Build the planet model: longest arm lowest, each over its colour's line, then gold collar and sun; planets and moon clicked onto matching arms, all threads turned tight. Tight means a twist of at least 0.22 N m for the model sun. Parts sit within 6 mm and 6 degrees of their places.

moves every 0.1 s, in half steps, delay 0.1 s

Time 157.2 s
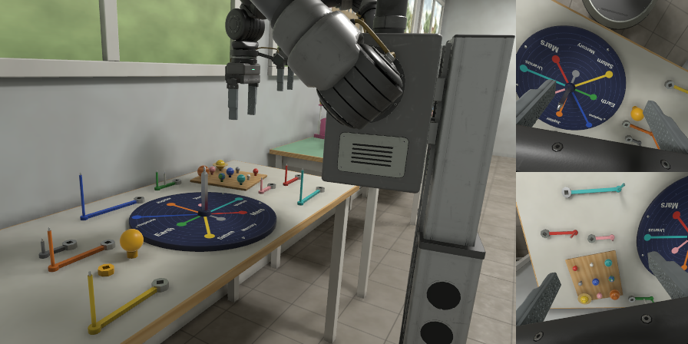C515 R524522610500600500465500406110e586443597 L491534504500600500465500406110e478446444

hold
B500500496
B501500486
B503500471
R504500502 B504500457
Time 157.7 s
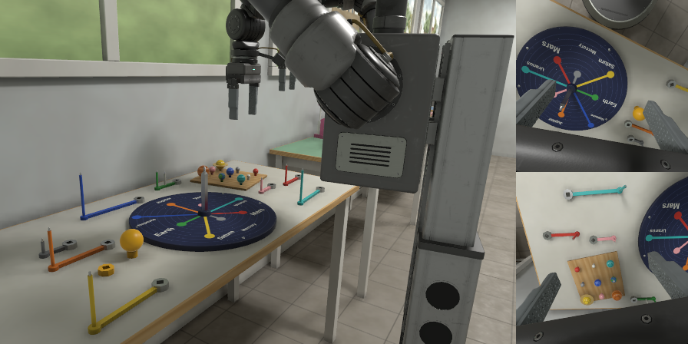C515 R527522611500600500463500407110e588443597 L492534506500600500463500407110e477446445

B504500445
L502500503 B505500436
R504500499 B506500428
L503498500 B507500424
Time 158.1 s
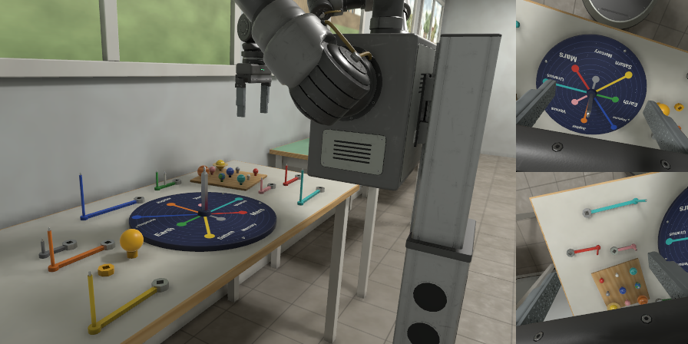C515 R551522618500600500448500414110e606443595 L499534521500600500448500414110e475446461

B507500421
B507500424
B506500427
B505500434
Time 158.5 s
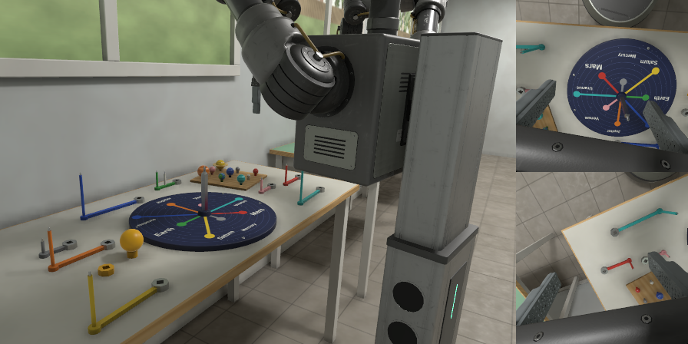C515 R585522622500600500431500428110e633443587 L512534538500600500431500428110e475446485

B504500445
R499498498 L498500497 B504500456
R497498500 B503500470
B502500485
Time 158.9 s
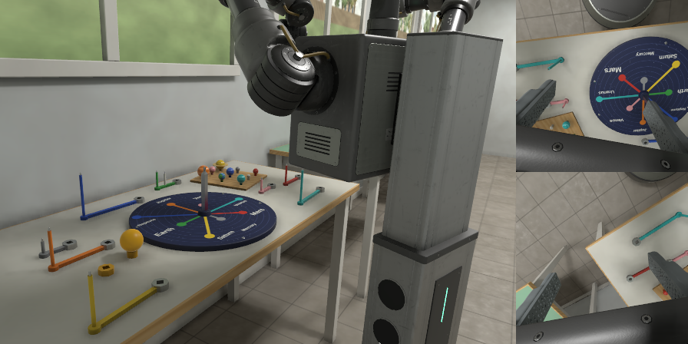C515 R608522619500600500420500439110e651443576 L523534548500600500420500439110e479446503

R493500500 L496500498 B505500496
B517500501
B533500500
L493504507 B548500499
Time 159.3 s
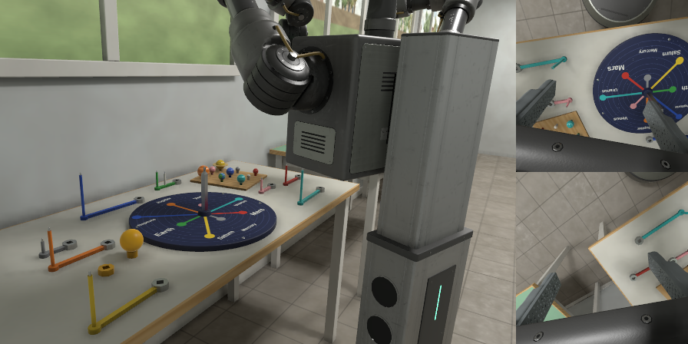C515 R607522621500600501420500441110e652443577 L522533551500600501420500441110e478446508

R492506513 B555500499
B556500499
B550500499
B540500499
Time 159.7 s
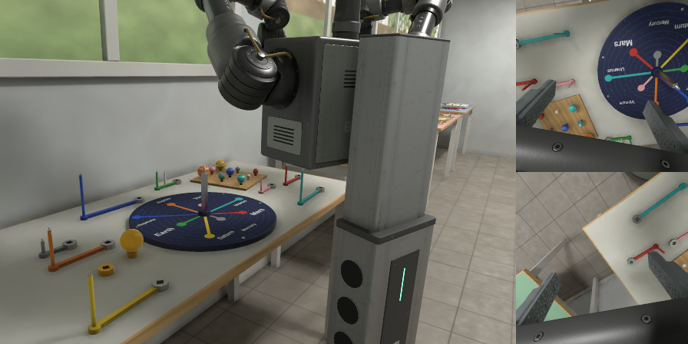C515 R593523642500600500419500441110e639443594 L507534571500600500420500441110e465446525

B523500500
hold
hold
hold
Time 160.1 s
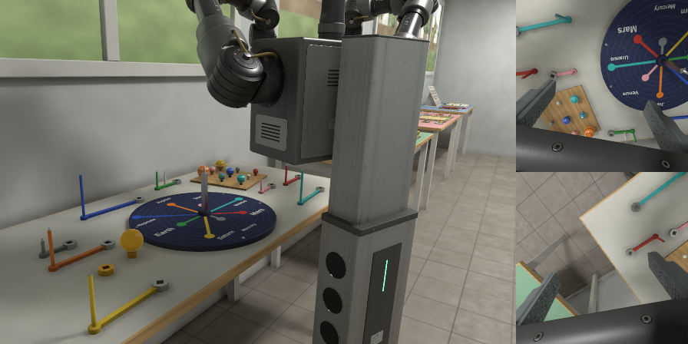C515 R588523648500600500419500441110e633443603 L502534578500600500419500441110e458446534

hold
hold
hold
hold
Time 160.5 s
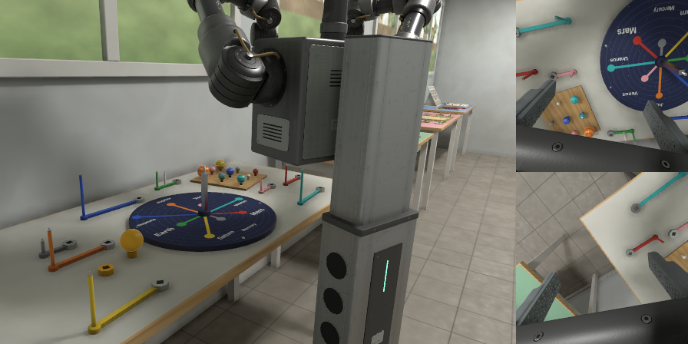C515 R588522647500600500419500441110e633443603 L503534577500600500419500441110e459446534

hold
hold
hold
hold
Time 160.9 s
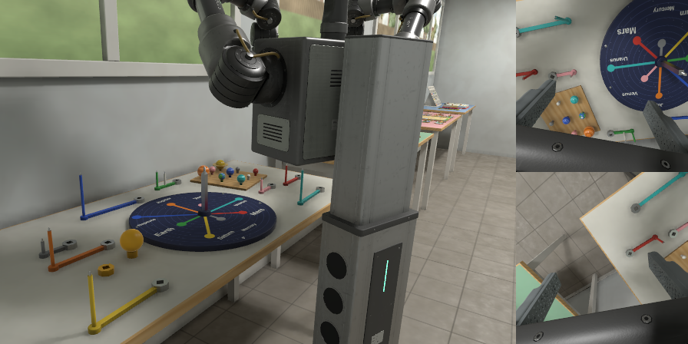C515 R589522647500600500419500441110e633443603 L503534576500600500420500441110e459446534

L479514498500490500460
L458528496500478500460
L427548491500464500460
L404560490500454500460
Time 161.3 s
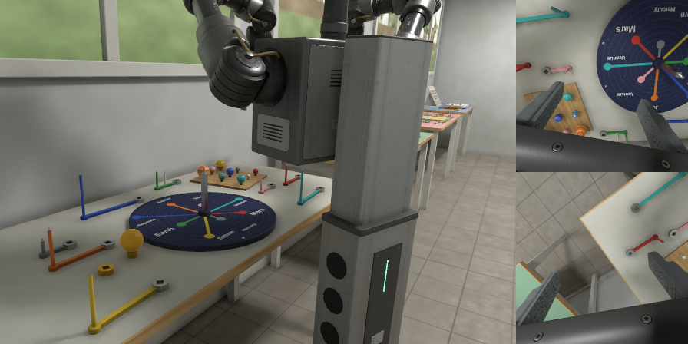C515 R589522647500600500419500441110e633443603 L498537576500600500425500433085e455448534

L390572487500446500460
L389574488500444500469
L387576487500444500500
L390574487500444500500
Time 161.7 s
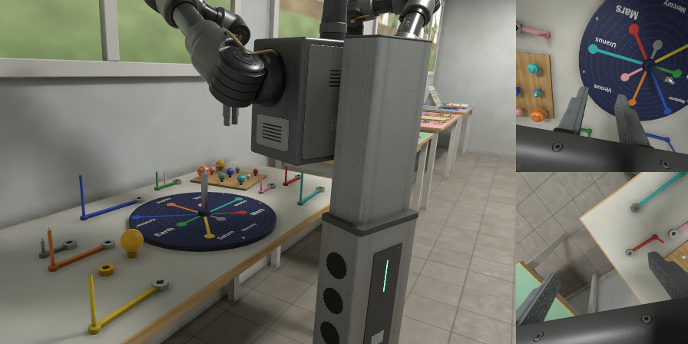C515 R588522647500600500419500441110e633443603 L476551574500600500454500411032e439458531

L389574488500444500500
L389574488501444502500
L386574488501442502500e438556465
L389572488500444500500e446552465
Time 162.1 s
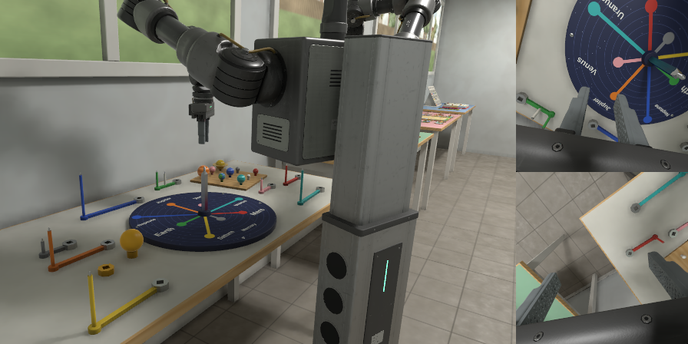C515 R588522647500600500419500441110e633443603 L454566571500600500491500400032e424470526

L389572488500444500500
L387574487501444502500
L387576487501442502500
L389576488500444500500
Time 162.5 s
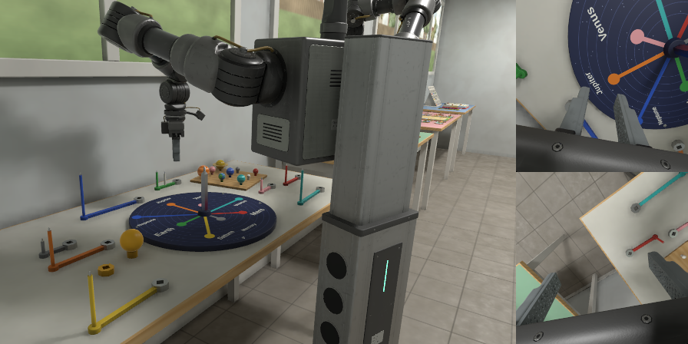C515 R588522647500600500419500441110e633443603 L429583568500600500535500406032e411485517

L389574488500444500500
L389572488501444502500
L391570489501446502500
L397568490501448502500
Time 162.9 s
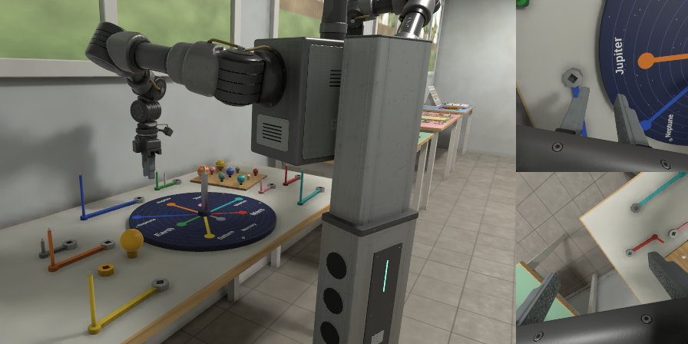C515 R588522647500600500419500441110e633443603 L410596566501600500564499423032e407494513

L419554494501460502500
L445538495501472502500
L473518500500486500500
hold
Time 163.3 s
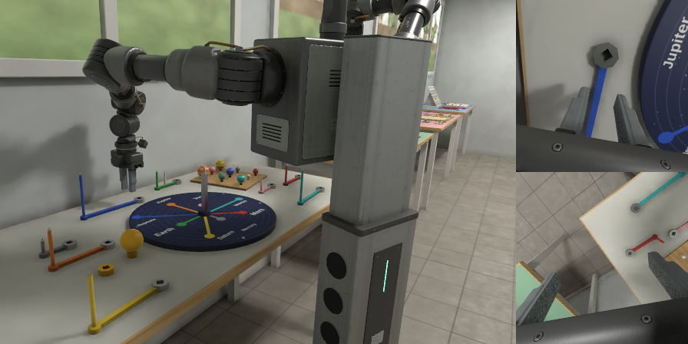C515 R588522647500600500419500441110e633443603 L395606564500600500582500442032e405504512

hold
L501498502501500502500
hold
hold
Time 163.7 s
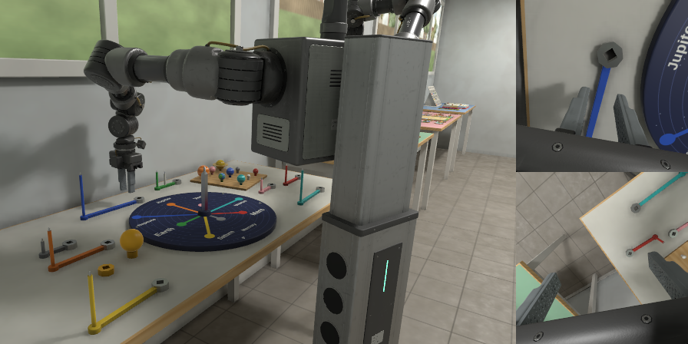C515 R588522647500600500419500441110e633443603 L395606565500600500582500443032e405505513

L501516502
L504532502
L504548502e504540509
L504550502e503548508
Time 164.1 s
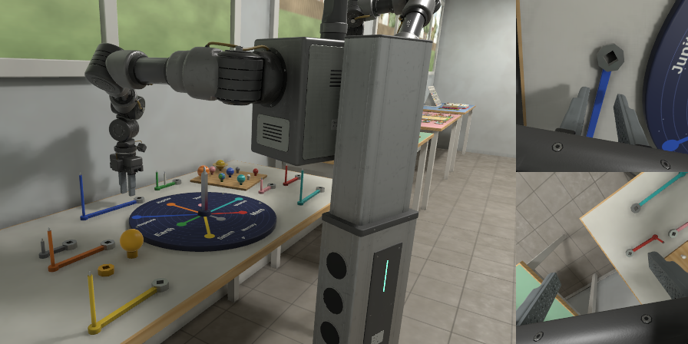C515 R588522647500600500419500441110e633443603 L395610565500600500582500443032e405507513

L501544502e505540507
L500530500e505520507
L500514500e502508503
hold
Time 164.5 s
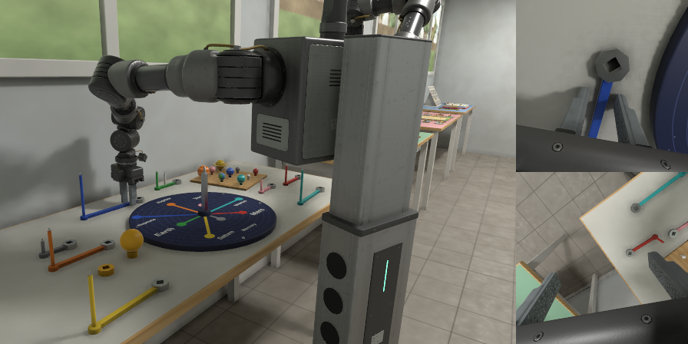C515 R588522647500600500419500441110e633443603 L395618565500600500582500443032e406514515

hold
L500500500500500500468
hold
hold
